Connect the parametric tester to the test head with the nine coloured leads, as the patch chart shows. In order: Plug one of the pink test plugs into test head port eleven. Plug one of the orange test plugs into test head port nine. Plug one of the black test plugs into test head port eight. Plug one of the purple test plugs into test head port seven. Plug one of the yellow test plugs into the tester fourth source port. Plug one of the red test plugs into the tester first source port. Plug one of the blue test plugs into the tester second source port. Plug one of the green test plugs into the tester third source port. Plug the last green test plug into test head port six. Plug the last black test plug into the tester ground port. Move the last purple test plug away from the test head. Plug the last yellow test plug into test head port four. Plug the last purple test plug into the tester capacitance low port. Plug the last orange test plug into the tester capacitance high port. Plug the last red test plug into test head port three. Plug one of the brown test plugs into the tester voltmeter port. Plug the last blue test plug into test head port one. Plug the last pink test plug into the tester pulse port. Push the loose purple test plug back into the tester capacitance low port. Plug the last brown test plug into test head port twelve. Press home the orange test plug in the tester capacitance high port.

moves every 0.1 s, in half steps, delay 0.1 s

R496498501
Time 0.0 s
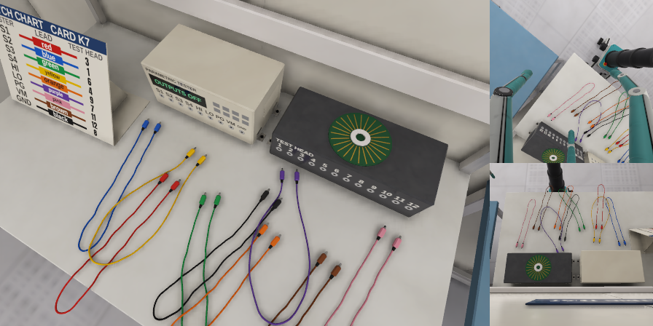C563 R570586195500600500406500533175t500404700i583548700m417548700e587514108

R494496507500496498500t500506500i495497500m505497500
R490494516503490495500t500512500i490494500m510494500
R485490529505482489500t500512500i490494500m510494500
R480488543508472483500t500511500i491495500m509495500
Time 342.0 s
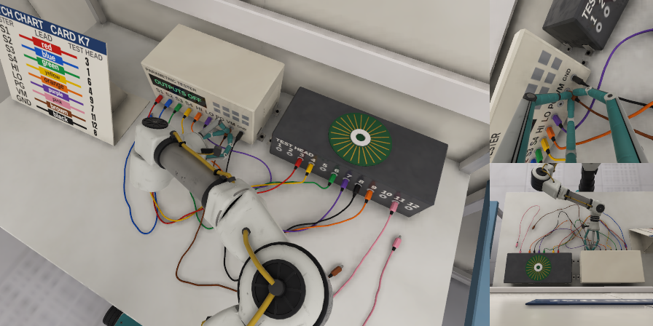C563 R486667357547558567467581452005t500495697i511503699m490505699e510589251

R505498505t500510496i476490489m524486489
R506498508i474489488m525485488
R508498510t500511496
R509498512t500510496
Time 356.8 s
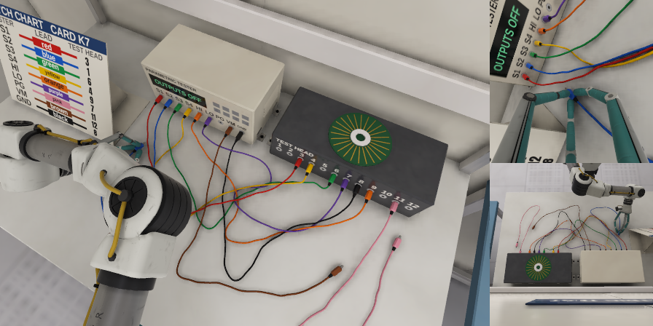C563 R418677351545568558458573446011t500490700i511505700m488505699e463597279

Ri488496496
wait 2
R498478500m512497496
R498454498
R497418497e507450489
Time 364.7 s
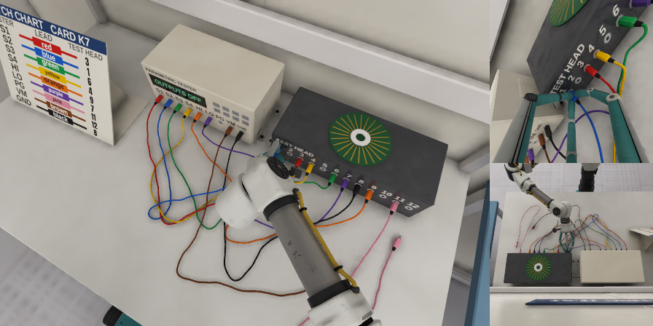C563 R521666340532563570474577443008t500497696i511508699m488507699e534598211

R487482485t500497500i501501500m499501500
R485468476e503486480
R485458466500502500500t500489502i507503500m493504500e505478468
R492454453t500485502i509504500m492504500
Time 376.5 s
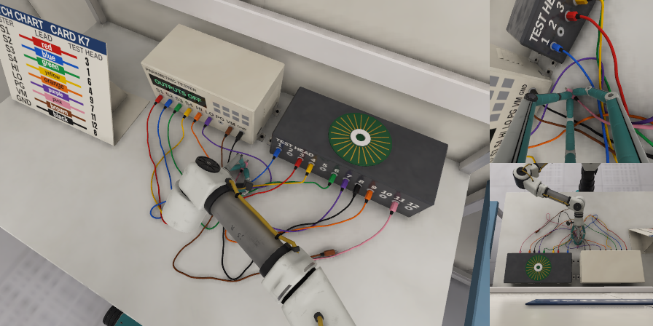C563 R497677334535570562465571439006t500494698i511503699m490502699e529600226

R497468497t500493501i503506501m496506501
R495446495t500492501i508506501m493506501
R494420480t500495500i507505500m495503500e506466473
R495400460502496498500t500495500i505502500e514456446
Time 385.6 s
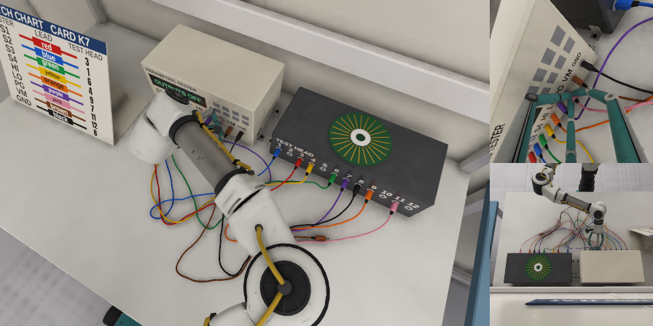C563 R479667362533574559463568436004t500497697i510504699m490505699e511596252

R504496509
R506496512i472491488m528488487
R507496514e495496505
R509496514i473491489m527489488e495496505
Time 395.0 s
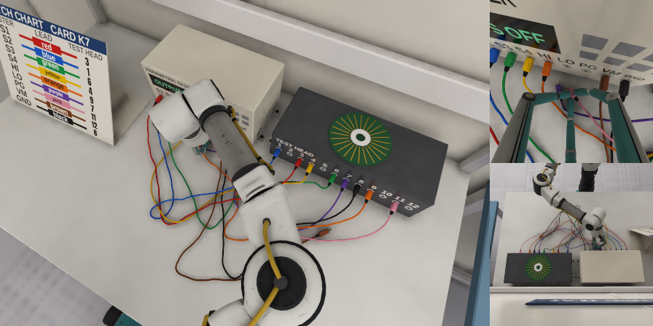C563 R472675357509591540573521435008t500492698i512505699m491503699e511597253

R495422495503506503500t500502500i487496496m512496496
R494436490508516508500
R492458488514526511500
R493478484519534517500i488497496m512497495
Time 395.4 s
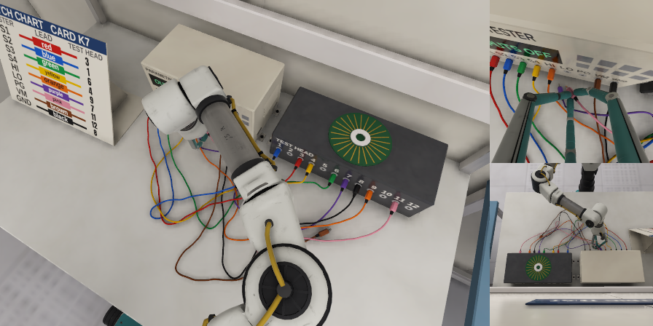C563 R472664357509590542570524433007t500493698i512505699m491503699e511592251

R494486482520536519500t500502499i488497496m512499496
R494490480522538519500
R494490482522538519500m512500496
R492492482522540521500i488497496
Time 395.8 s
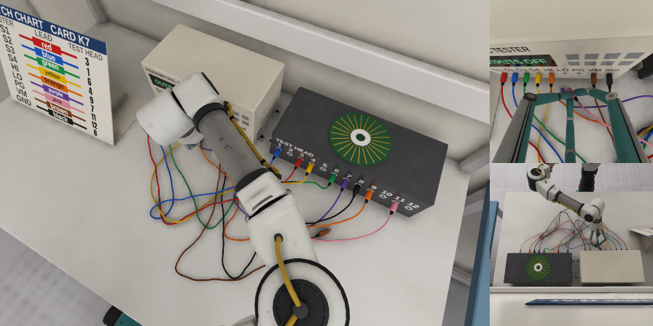C563 R471662355509586549553538424006t500494698i512505699m491502699e515591246

R492492482522540521500
R492492482524540522500t500501500m513500496
R492494482524538520500
R492496480522538519500i487498496
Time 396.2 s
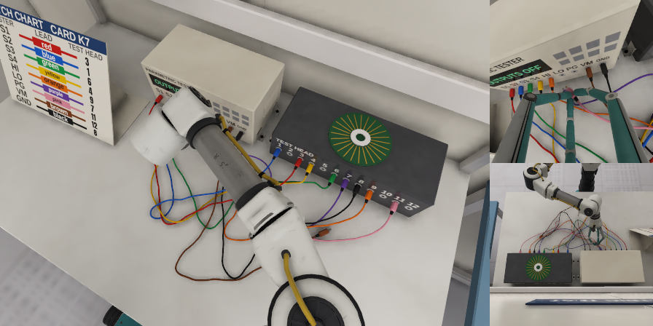C563 R471660353511581558530552420006t500494697i512505699m491503699e518592242

R492502480522540519500e509506490
R491512477522540521500e508512492
R491522477522540519500t500499500e507522497
R491530477522538519500e509528498
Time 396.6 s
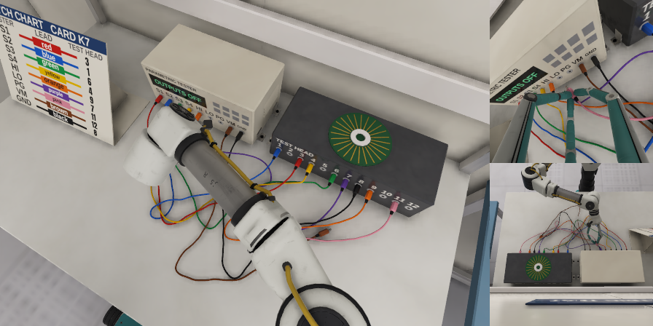C563 R470660350516574565506565424006t500495698i512506699m491503699e520592240

R491534477520536519500m513500496e503532505
R492526482517530516500t500503499i489495496m510496496
R491520484514524511500
R494510490509516506500
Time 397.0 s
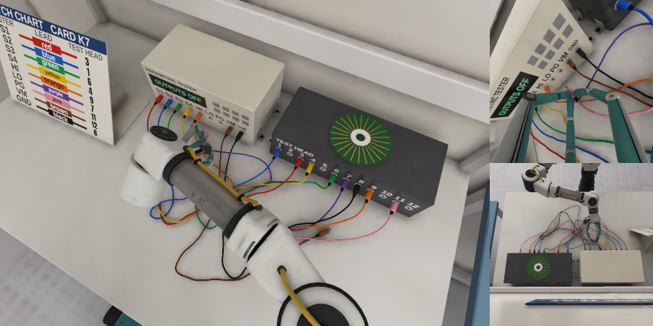C563 R470665347522569569484572433006t500494697i512506699m491503699e520597241

R495504495505508503500m511498496
hold
hold
hold
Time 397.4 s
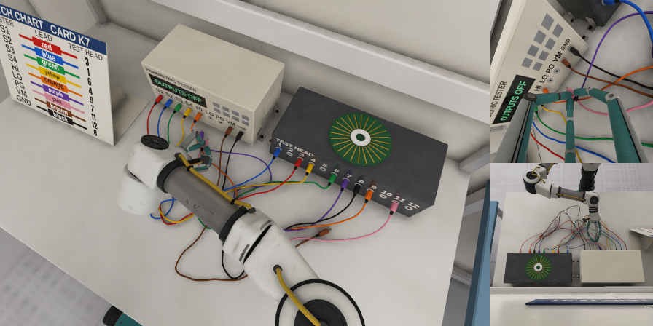C563 R469666346524567570478575437006t500495697i512505699m491502699e520599241

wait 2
R505496513500504500500t500505498i484494494m515496494
R512494527500508500500t500506498i483494494m516496494
R522494546500510500500
R528494556500510498500i482494493m517496494
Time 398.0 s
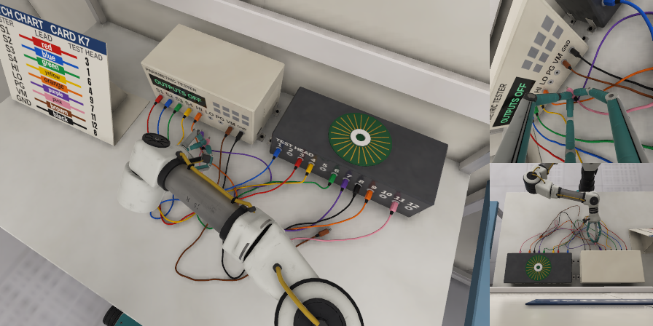C563 R470666348525567570476574438005t500496697i512505699m491502699e519599242

R526494555e485502519
R524496547
R517496535
R513498525
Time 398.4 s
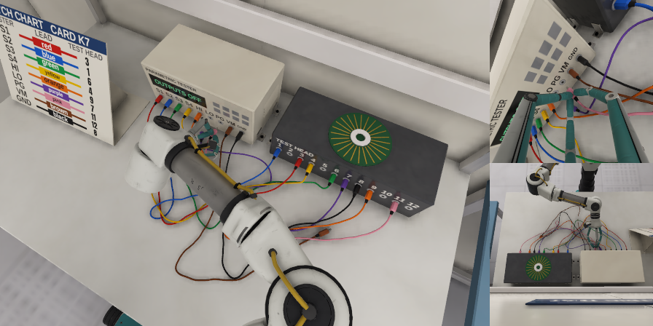C563 R475666356529567569474574438004t500496697i511505699m491502699e517599246

R509500516
R505500513
R504500511t500503499i482495493
R506500512m518496493
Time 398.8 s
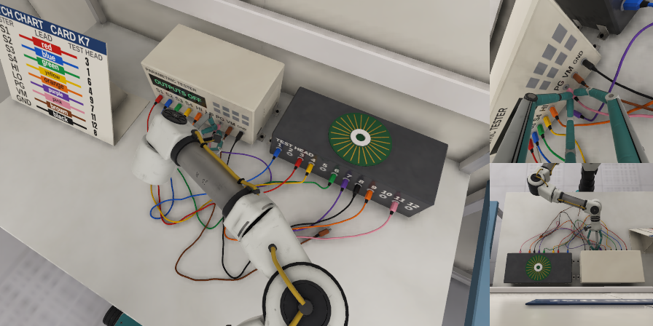C563 R477666360529567569474575439004t500497697i511505699m491502699e516600247

hold
Rm517496494
Rt500501500
hold
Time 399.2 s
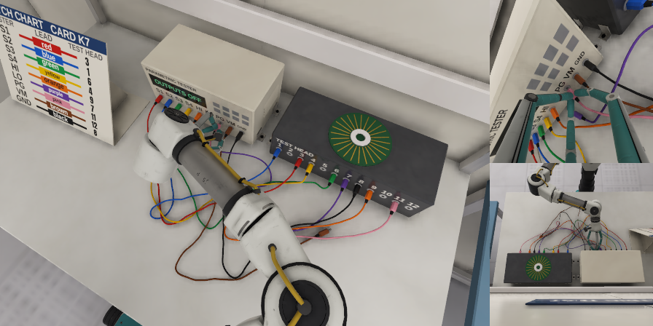C563 R478666361529567569474575439004t500498696i511507699m491503699e516600247

hold
R502500502i491496497m509498497
R500502500t500501500i500500501m501500500
R498502498t500499500i501500500m499500500
Rt500497500i501501500m499500500
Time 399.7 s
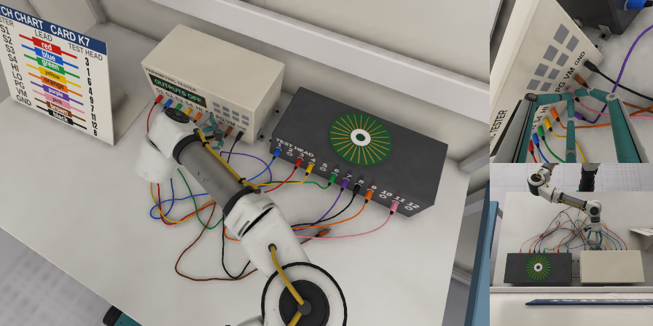C563 R478666361529566569474575439005t500498696i512507700m490504699e516600247

Rt500496500i501501499m499501500
Rt500496500i502502499m498502499
Rt500492502i504503500m496504500
Rt500491502i505503500
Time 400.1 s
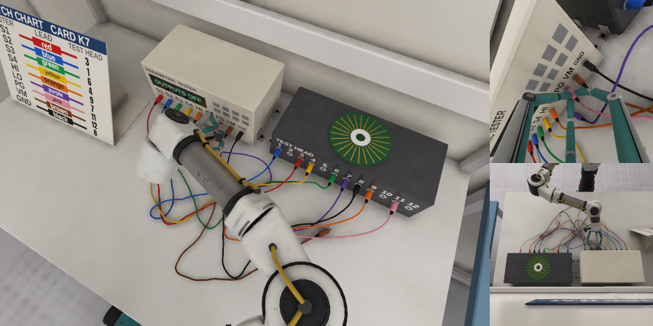C563 R478667361529566569474575439010t500494696i513508699m488505699e516600247

Rt500492503i504503501
Rt500495502i502502501
Rm500501500
Ri501501501
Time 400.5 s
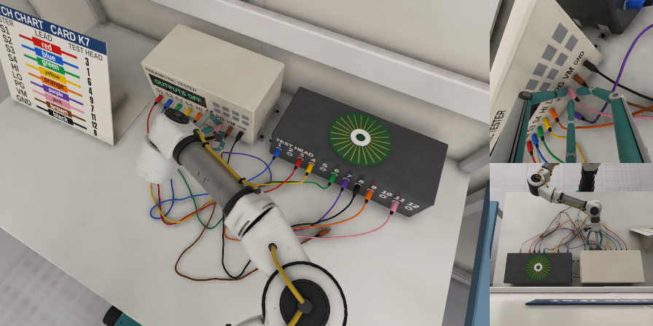C563 R478667361529566569474575439021t500484699i516509699m485508699e516600247

hold
Ri501501501
R497498497500502500500t500499500i500501501
R497500497502504498500
R496500499504506499500
R494502499504508499500
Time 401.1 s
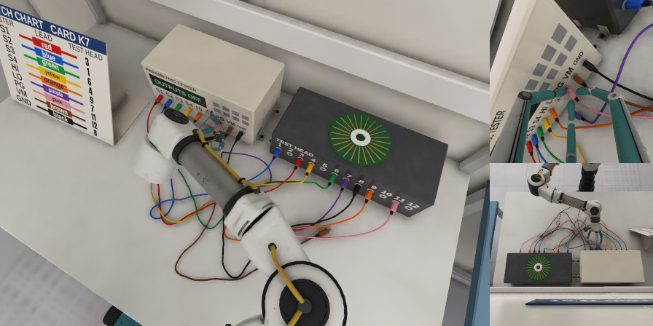C563 R478667361530566569474575439022t500483700i515508700m485508699e516600247

R494500499504508499500i501502500
R497500497505508497500
R497500497505508497500
R497500497505508497500i501502500
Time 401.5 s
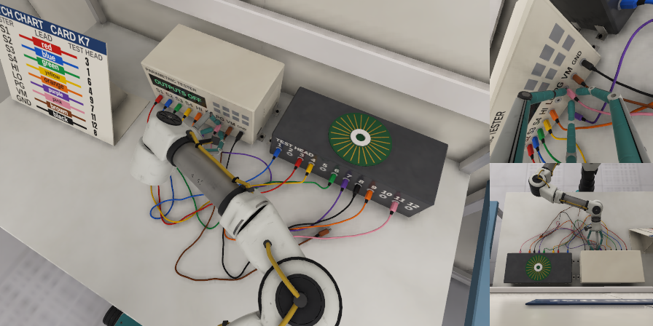C563 R478667360533564569472577442022t500482700i515508700m485508699e515601248

R497500497504508499500
R496500499502508498500i501502500
R496500499
Rt500503500i498500500m502499500
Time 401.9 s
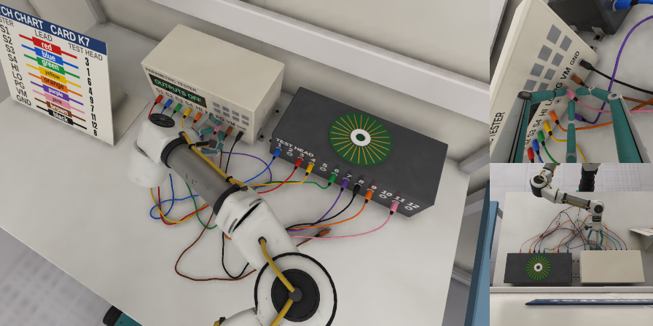C563 R478667360537562569470578445022t500482700i515508700m485508699e514601250

R497500497t500505500i496498500m504498500
R497500497t500505500i496498500
R497500497t500506500i496498500m504498500
R497500497t500505500i495498500m500501500
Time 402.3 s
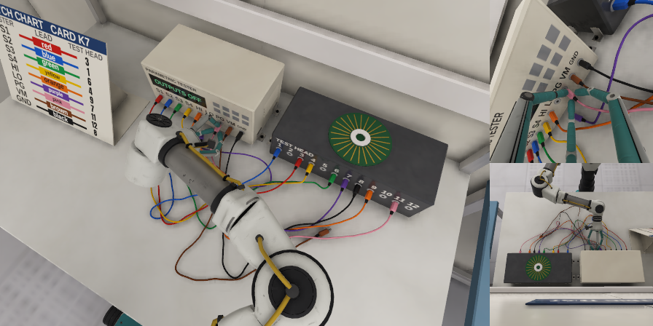C563 R478668360538562569470578446015t500487700i512507700m488507699e513602250

Rt500505498i494497498m505497498
Rt500509497i488493496m512493496
Rt500507497i491495496m510494497
hold
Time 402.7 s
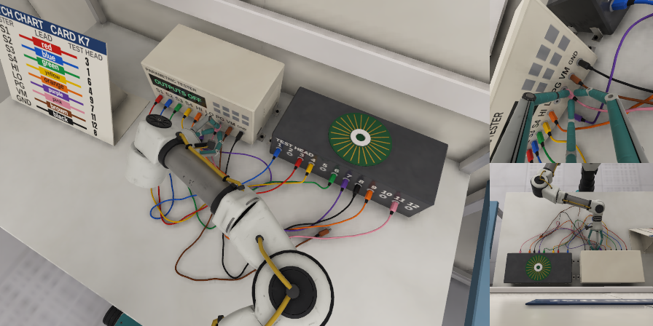C563 R478668360538562569470578446011t500490699i511506700m488506699e513602250

Rt500507498i490495497m510495497
Rt500507498
Rt500508498i489495496m511495496
Rt500509497i488494495m512494495
Rt500512496i484492493m516492494
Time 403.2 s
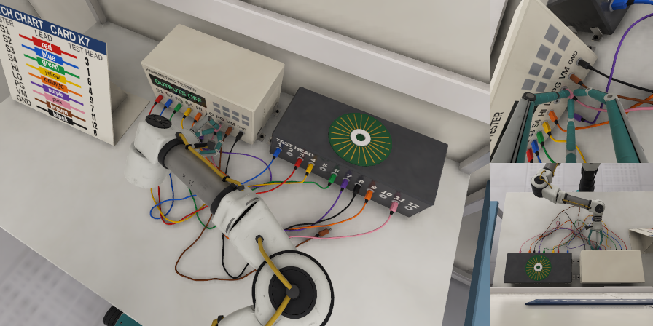C563 R478668360538562569470578446010t500490699i510505700m489505700e513602250

R496494501t500513495m517491493
R496492501i483492493
R495490503
Rt500510497i482491492m517491493
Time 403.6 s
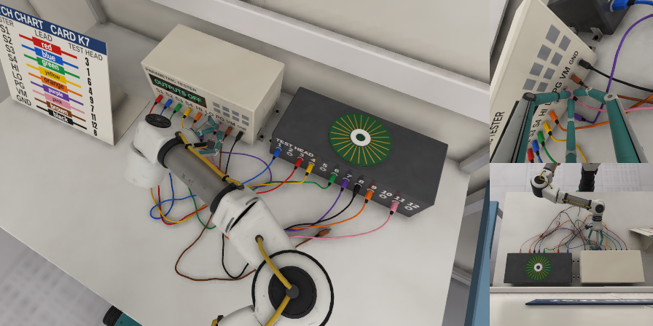C563 R478667360538562569470578446007t500493698i510505700m489505700e513601250

R497492503
R501494506t500508498m518491493
R503494507
R503496507t500507498i483491493m519492492
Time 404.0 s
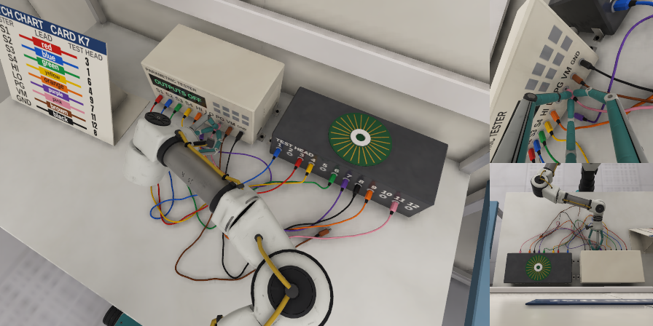C563 R477667360538562568470578445006t500495698i510505700m489505700e513601251

R503496507
hold
Rt500505498i483492493m518493493
hold
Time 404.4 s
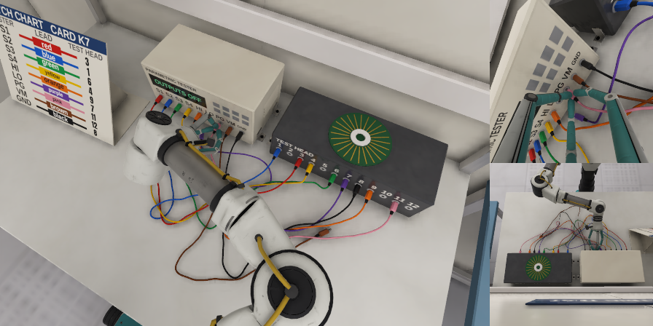C563 R478666361538563568470578445006t500495698i510505700m490506699e513601251

Ri482493493
Rt500507498i477490490m522490491
R503498507t500510496i472488487m527487487
R504496509t500511496m528487487
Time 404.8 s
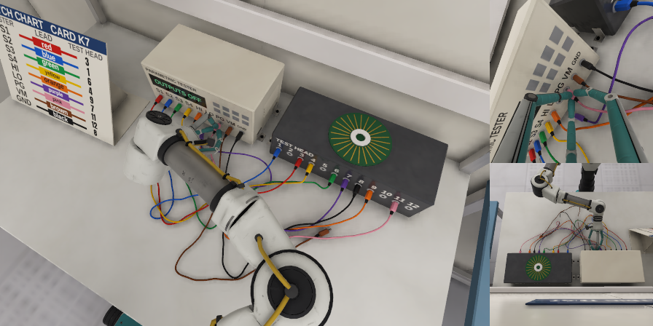C563 R478666361538563568470578445005t500496697i510505700m490506699e513601251

R508496512t500510496
R509496512i473489488m527488488e503496497
R511496515502500498500t500509497
R511496517t500508497
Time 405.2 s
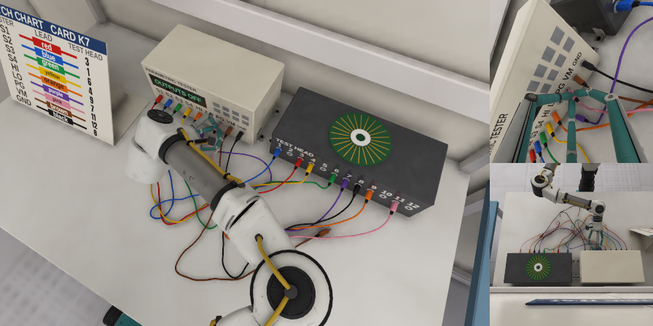C563 R478666361537563568470578445005t500498696i510506699m490507699e513601251

R511498517t500507498
R511498517t500505499i473489488m526488488
R511500515t500504499
Rt500502499i473490488m526489488
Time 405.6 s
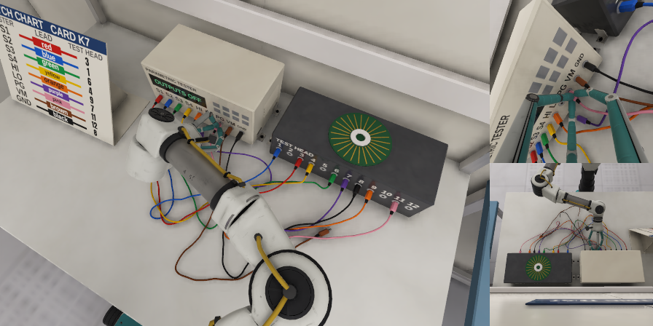C563 R479666362538562569470578446003t500500696i510507700m490507699e513600251

Rt500502499i474491489m526491489
Rt500501500
Rt500503500i473491488m528491488
Rt500504499i471490487m529490487
R505500505t500502500i485495495m515495495
R503500505t500500499i500499500m500499500
R500500502t500499500i501500500m499500500
R498500500t500497500i501500500m499500500
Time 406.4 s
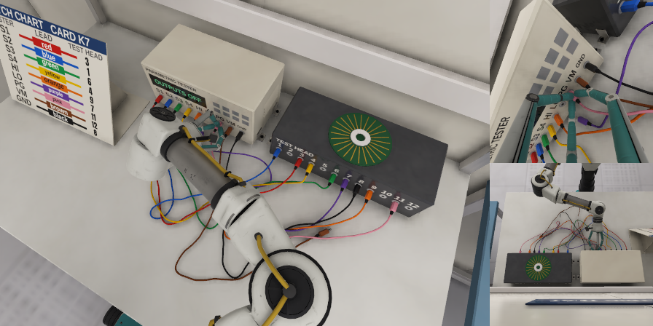C563 R479666363538562569470578446005t500499696i510507700m489508699e513600251

R494496492i501501500m499501500
R491486488t500496500i502502500m498502500
R486474482t500493501i504503500m496503500
R478464479t500490502i503502500m497502500
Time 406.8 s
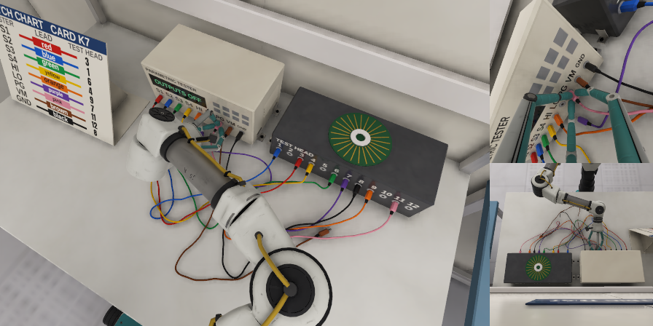C563 R479665363538562569470579446010t500496696i512508700m487508700e513600251

R470468481498496502500t500491503i501500500m499500500
R462478487491490504500t500494502m501499500
R459488493487484505500t500496501
R458496496484480507500
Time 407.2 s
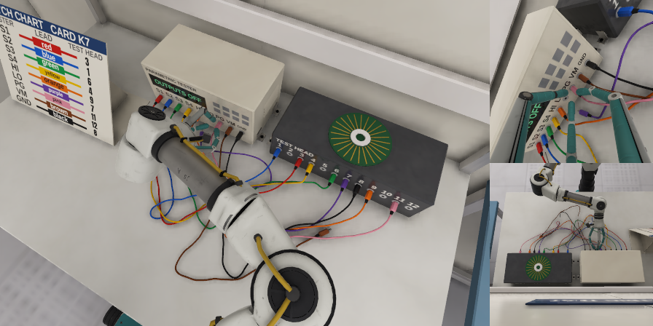C563 R475661360536563569471578444021t500485699i515509700m484509700e513598250

R460498497486480507500
R464498498488482506500
R474498498491488504500
R482498498
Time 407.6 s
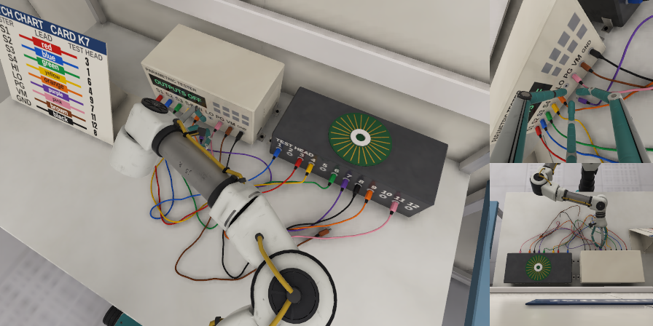C563 R468661359527569567474572435022t500483699i515509700m485509700e513597250

hold
hold
hold
hold
R498498500
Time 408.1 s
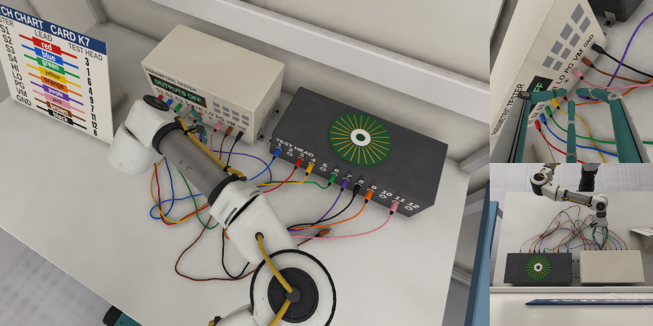C563 R466661359524571566476570433022t500483699i515509700m485509700e513597250

hold
R500500500
Re503496497
hold
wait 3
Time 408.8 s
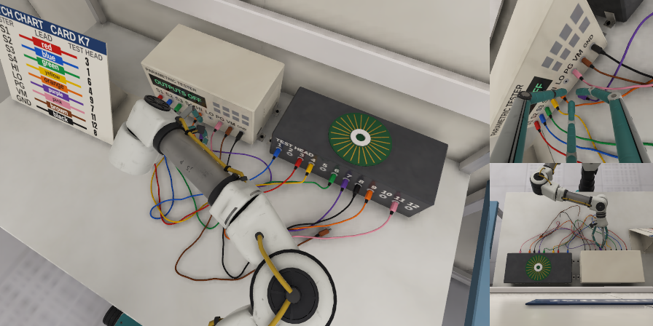C563 R466662359524571566475570433022t500483699i515509700m485509700e513596250

R497512503498500500500
R499526506
R500538510498498500500
R500542510
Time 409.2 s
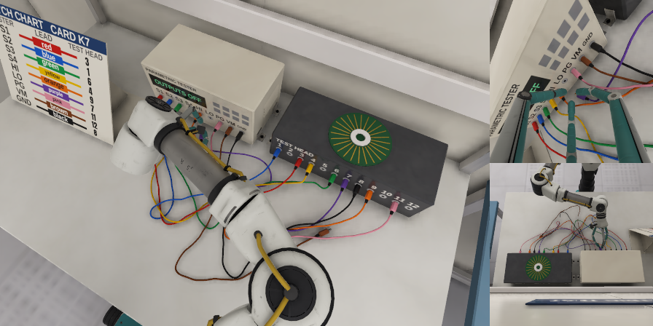C563 R466664360524572565476570432022t500483699i515509700m485509700e512597251

R501538506
R498534502500500500500
R498532500
R497530497
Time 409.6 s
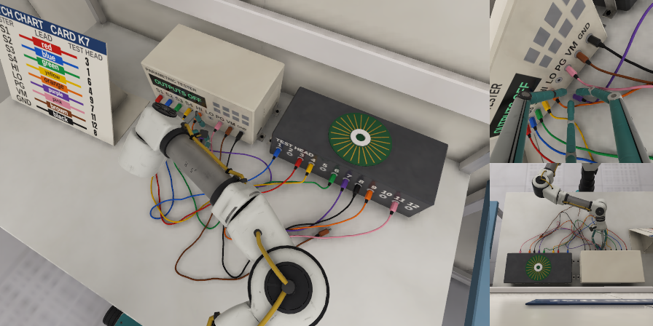C563 R467670361524572565476569432021t500483699i515509700m485507699e512601252

R497528497
R495524495m500504500
R495522495m499505501
R495520493m499506501
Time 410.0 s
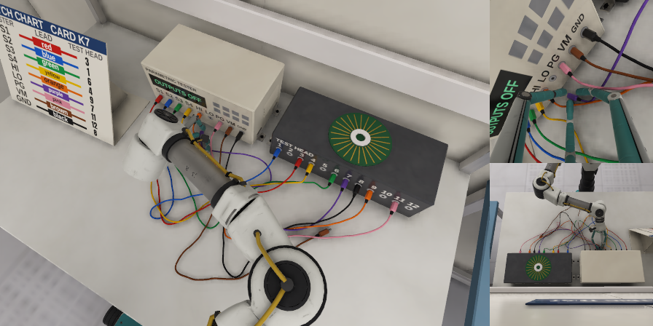C563 R467675360523572565476569432020t500483699i515509700m486505698e512604252

Rm498507501
Rm498508502
Rm498510502
Rm498511502
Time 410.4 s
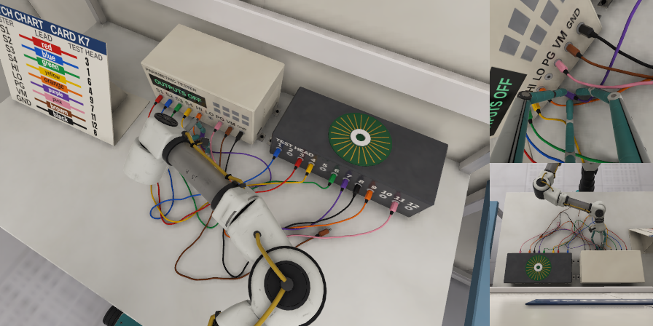C563 R466677360523572565476569432020t500483699i515509700m486504698e512605252

Rm498511502
Rm498512502
Rm498513502
hold
R498502500m498513502
R497502503m498513503
R497502505m498514503
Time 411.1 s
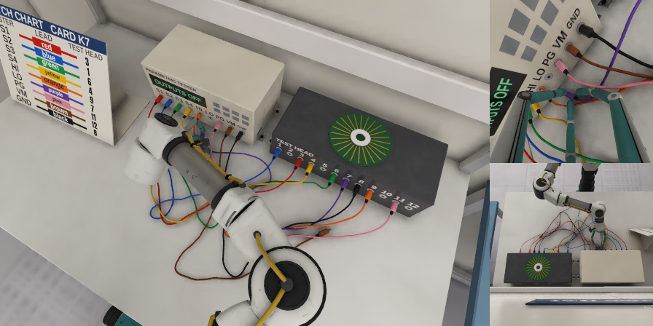C563 R466676360523572566476570432021t500483699i515509700m485506699e512605252

R495502505
R495504505m497513502
hold
hold
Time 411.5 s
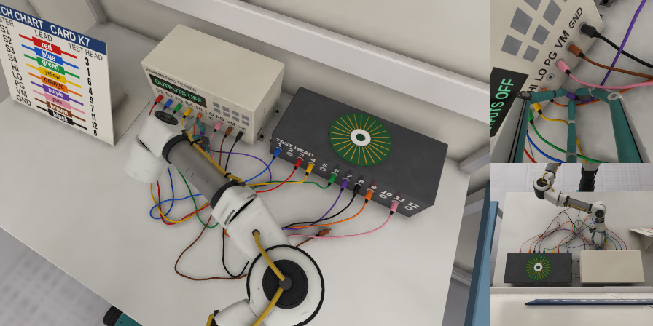C563 R466676361523572565476570432021t500483699i515509700m487509699e512605253

Rm495511502
hold
Rm494511502
hold
Rm493511503
Rt500502500i497498500m498504502
Rt500504500i495497500m502499501
Rm503498501
Rt500504500i495497499m504499500
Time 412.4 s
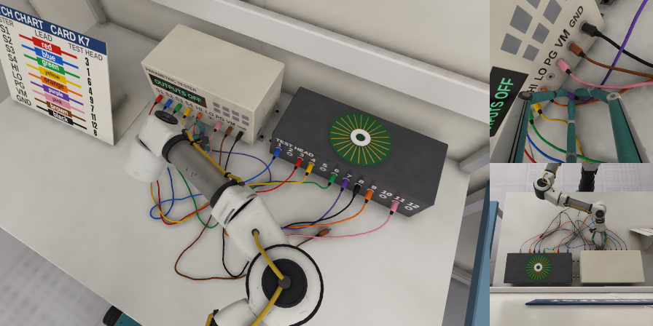C563 R466677361523572565476569432017t500485699i512507700m487507699e511605253

Rt500504500i499500499m499503500
Rt500504500m499503500
Rt500501499i495498498m504500499
Rt500504498i489495497m510497498
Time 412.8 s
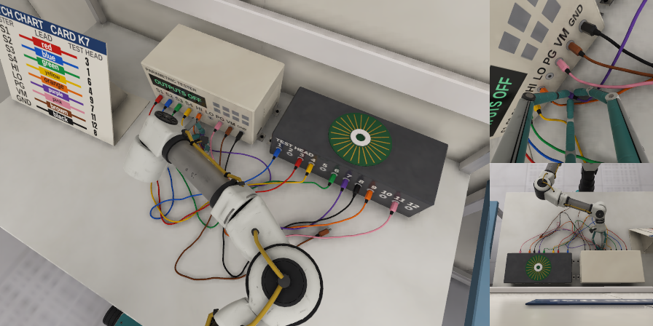C563 R466677361523572565476569432011t500490699i512506700m488504699e511605253

Rt500506498i487494496m512496497
hold
R498500500i489495496m511497497
Rt500503499i490496497m509498497
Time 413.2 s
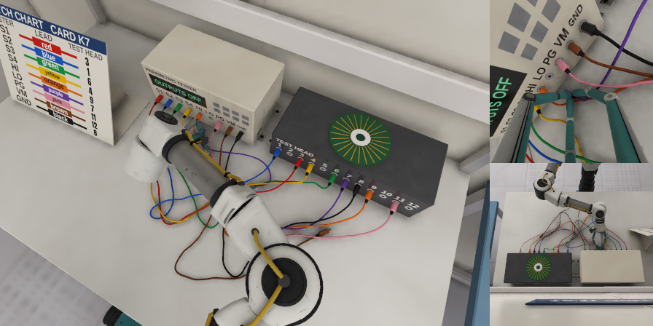C563 R466677361523572565476569432005t500493698i509504699m490502699e511605253

R498502500
hold
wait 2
R498492500
R498482500
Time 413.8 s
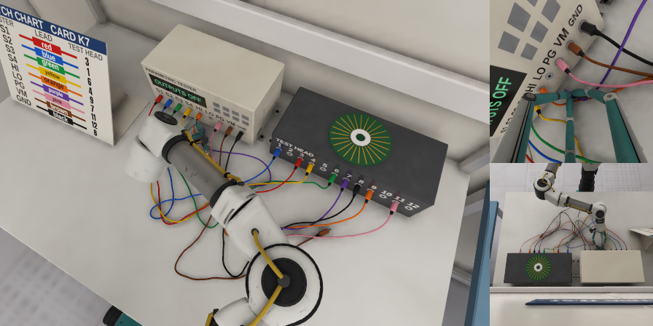C563 R466677361523572565476569432005t500492698i509503699m490502699e511605253

R496472499e500484498
R497462497e501478496
R495454497m509498497e504472493
R495448495
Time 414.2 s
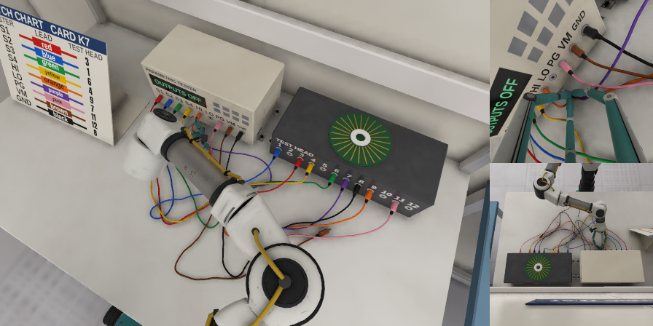C563 R466674361524572565476569432004t500494698i509503699m491502699e511603253

R495452493502504500500
R494462490502510498500
R492478490505516497500
R490490491505518495500
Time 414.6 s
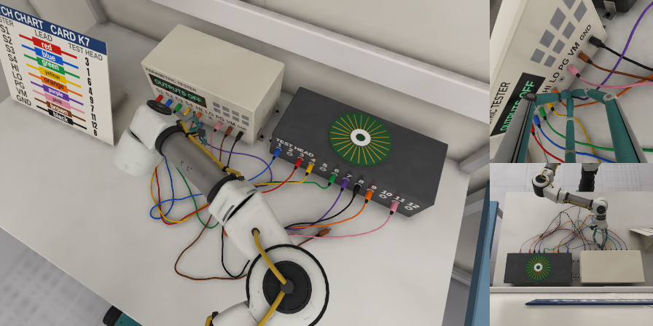C563 R466667360525572565474570433004t500494698i509503699m491502699e511599252

R492498492507520495500
R492500492507520495500
R492502490507520495500t500503499i492496497m508497498
R492502492507518495500t500504499
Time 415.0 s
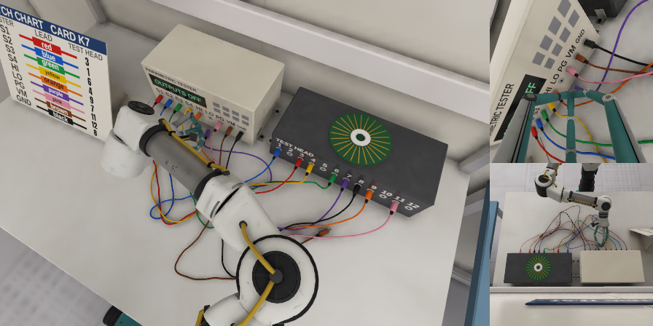C563 R465666359533569565469573438000t500494698i505502698m494502698e508598255

R492502492505516495500t500497501i500501500m499502501
Rt500501500i495498499m504499499
Rt500496502i501502501m499502501
Rt500501500i496498499m505498499
